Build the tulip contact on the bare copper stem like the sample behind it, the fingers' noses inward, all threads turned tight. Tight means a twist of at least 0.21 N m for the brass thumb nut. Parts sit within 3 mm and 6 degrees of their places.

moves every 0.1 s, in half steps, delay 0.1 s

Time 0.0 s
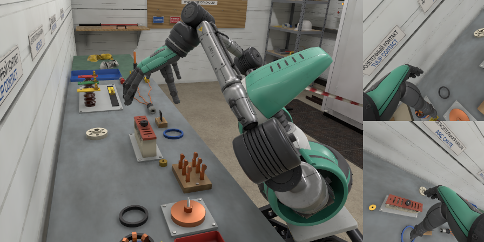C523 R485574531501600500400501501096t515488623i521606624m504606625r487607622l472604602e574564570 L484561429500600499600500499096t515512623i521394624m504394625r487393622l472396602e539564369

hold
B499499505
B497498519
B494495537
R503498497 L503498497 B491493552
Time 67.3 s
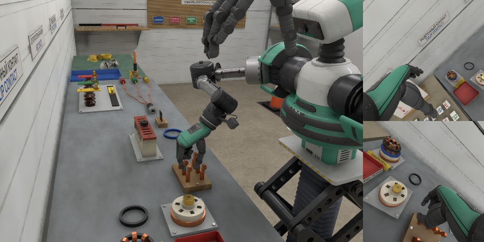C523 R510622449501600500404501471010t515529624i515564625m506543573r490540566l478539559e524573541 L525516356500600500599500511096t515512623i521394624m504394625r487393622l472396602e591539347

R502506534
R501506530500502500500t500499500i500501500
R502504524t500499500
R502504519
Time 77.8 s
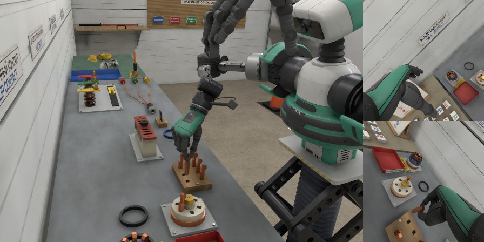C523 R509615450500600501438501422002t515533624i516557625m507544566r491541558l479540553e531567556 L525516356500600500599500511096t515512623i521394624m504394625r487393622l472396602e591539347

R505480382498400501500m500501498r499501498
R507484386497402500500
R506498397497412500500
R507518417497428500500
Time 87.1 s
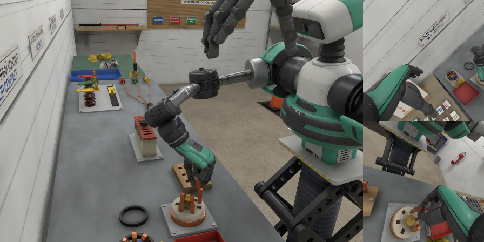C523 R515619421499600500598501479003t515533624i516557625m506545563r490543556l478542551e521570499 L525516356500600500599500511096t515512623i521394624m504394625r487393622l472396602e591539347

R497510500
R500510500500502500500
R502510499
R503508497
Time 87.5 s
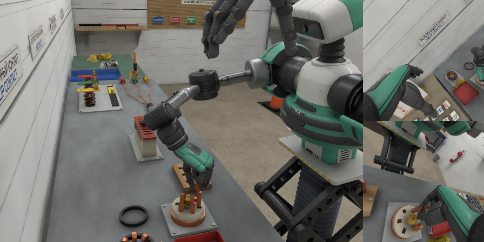C523 R514621421499600500597501476003t515533624i516557625m506545563r490543556l478542551e521571499 L525516356500600500599500511096t515512623i521394624m504394625r487393622l472396602e591539347

R503506497
R502504499
R500502500
hold
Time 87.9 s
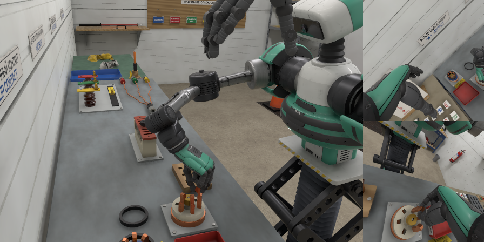C523 R515623421499600500597501476003t515533624i516557625m506545563r490543556l478542551e521572499 L525516356500600500599500511096t515512623i521394624m504394625r487393622l472396602e591539347

Rt503512497i501490497
hold
hold
R500504500t501510496
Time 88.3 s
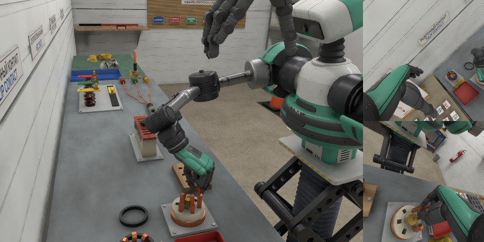C523 R515623421499600500597501476003t516534624i516558626m506545563r490543556l478542551e521572499 L525516356500600500599500511096t515512623i521394624m504394625r487393622l472396602e591539347

R501510502
R501514502
R498516501t501510497
R498512501t500505499i501495498
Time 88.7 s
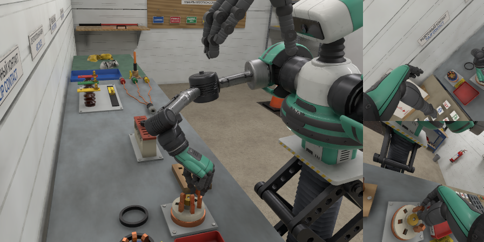C523 R515625421499600500597501476003t516534624i516558626m506545563r490543556l478542551e522573499 L525516356500600500599500511096t515512623i521394624m504394625r487393622l472396602e591539347

R501506502t500500501i500501500
Rt500499500
R500500500t500499499i499502500
Rt500498499i499502500
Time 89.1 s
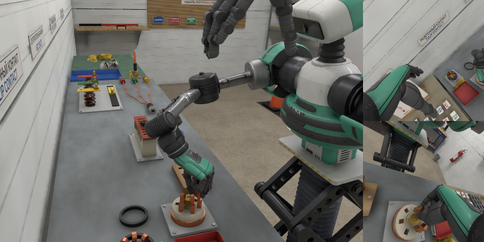C523 R515626421499600500597501476005t516532624i516560626m506545563r490543556l478542551e522574499 L525516356500600500599500511096t515512623i521394624m504394625r487393622l472396602e591539347

Rt500497500i499503500
Rt500495501i500506500m500501503r500499502l500500502
Rt500497501m500500505r500498506l501498505
Rt499499500m500499505r500498504l500499503
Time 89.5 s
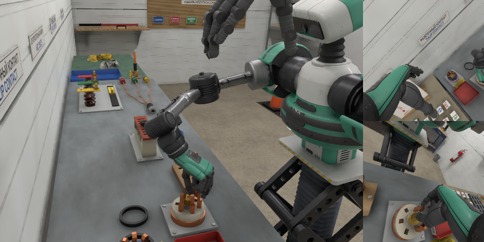C523 R515626421499600500597501476012t516528624i515564626m506545565r490543557l478542552e522574499 L525516356500600500599500511096t515512623i521394624m504394625r487393622l472396602e591539347

Ri499500500m500498507r500497504l501498505
Rm500498505r500498504
Rm500499504
R500492500m500500502l500500502
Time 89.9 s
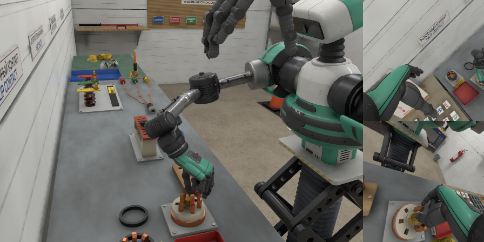C523 R515626421499600500597501476011t515528624i515566626m506543572r490539563l479539558e522574499 L525516356500600500599500511096t515512623i521394624m504394625r487393622l472396602e591539347

R501474502r500501502
R505462512500496500500t500498500i500501499m500501501
R508462538500486500500e491484533
R513474567500476500500i500501500e487486554
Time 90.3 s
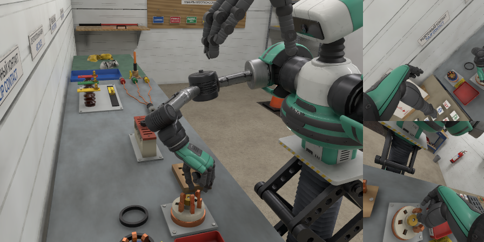C523 R515621423499600500598501479012t515527624i515566625m506543574r490540565l478539560e521573500 L525516356500600500599500511096t515512623i521394624m504394625r487393622l472396602e591539347

R515494591500468500500e490498570
R518512604499464498500e495508579
R521520607500462497500e501508580
R521520604502464499500
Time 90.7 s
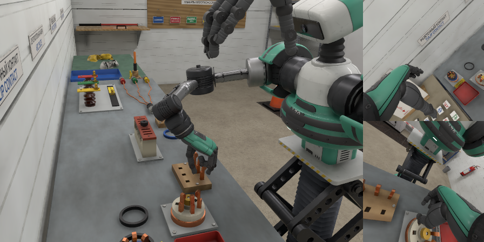C523 R519620443499600499600501503014t515527624i515567626m506544574r490540566l478539560e519572515 L525516356500600500599500511096t515512623i521394624m504394625r487393622l472396602e591539347

R518518591503468500500
R515514575502472499500
R512510555502480499500
R506508536502488499500
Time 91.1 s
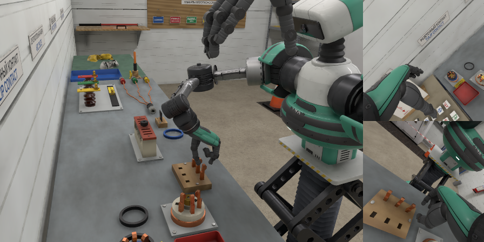C523 R523624461500600499597501525014t515526624i515567626m506544574r490540566l478539560e521573529 L525516356500600500599500511096t515512623i521394624m504394625r487393622l472396602e591539347

R503504516502494499500
hold
hold
R498512501
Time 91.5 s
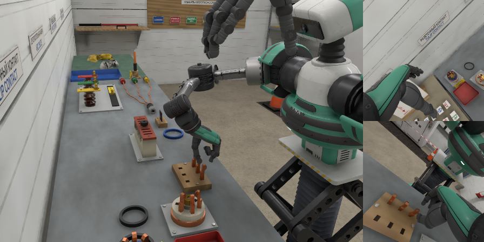C523 R523624464500600500596500529014t515526624i515567626m506544574r490540566l478539560e522573533 L525516356500600500599500511096t515512623i521394624m504394625r487393622l472396602e591539347

R497524500
R497526500
R500522500t500502501i500496500
R500514500t500504501i500494500
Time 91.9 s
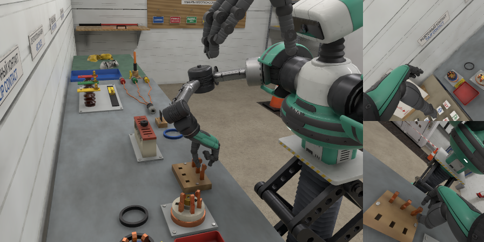C523 R523629464500600500596500529014t515527624i515567626m506544574r490540566l478539560e522575532 L525516356500600500599500511096t515512623i521394624m504394625r487393622l472396602e591539347

R500506500t500505500i501494500
R502502499t500506500i501493500
R503502500t500506500i501494500
Rt500505500i501494500e497490500
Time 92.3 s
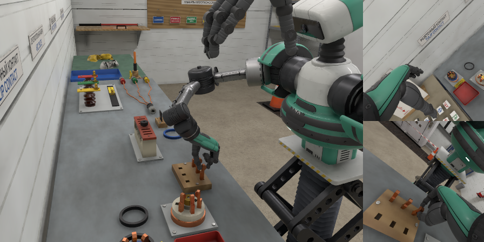C523 R523630464500600500596500529005t515532625i516559626m506544574r490540566l478539560e522576532 L525516356500600500599500511096t515512623i521394624m504394625r487393622l472396602e591539347

Rt500503499i500495499
Rt501507497i501491496m500500498r500500499l501500498
Rt501512496i502488495m500500497r500500497
R500496500t501513496m500500497l501500497
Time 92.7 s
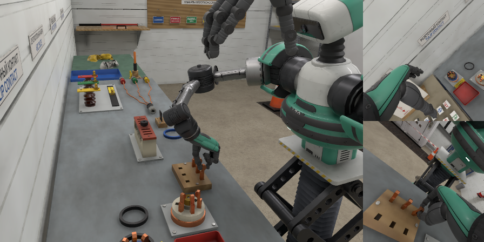C523 R523631464500600500596500529003t515532625i516557626m506544573r490540565l479539559e522575532 L525516356500600500599500511096t515512623i521394624m504394625r487393622l472396602e591539347

R500476500m500500497r500500497
R496454495m500500497r500500497l501500497
R486442473500510500500m500500497r500500497
R473438442500520500500
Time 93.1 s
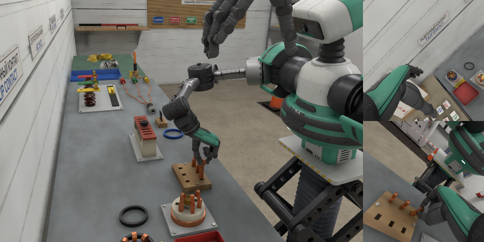C523 R522624463500600500596500528003t515533624i516557625m506544569r490540561l479539555e521573532 L525516356500600500599500511096t515512623i521394624m504394625r487393622l472396602e591539347

R460450416502530499500m500500497r500501497l500500498
R450466398500536500500
R447478391500538500500
R447480394500538500500t502512496m500500497r499501498l500501498e504480398
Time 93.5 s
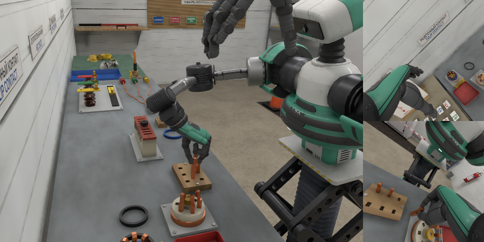C523 R513615444501600500600499505003t515533624i516557625m506544566r491541558l479539553e519570518 L525516356500600500599500511096t515512623i521394624m504394625r487393622l472396602e591539347

R451490403498536501500e511480406
R460504416498532504500
R475522451500520503500m500501499r500502499l500501499
R490532482
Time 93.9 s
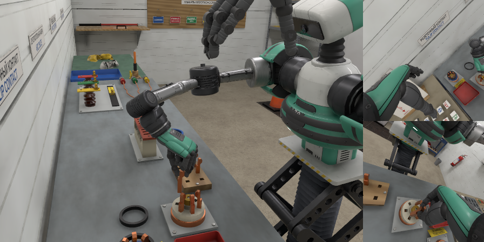C523 R503614425501600501598499480003t515533624i516557625m507544563r490541556l479540551e521567497 L525516356500600500599500511096t515512623i521394624m504394625r487393622l472396602e591539347

R496526498
R498510501
hold
hold
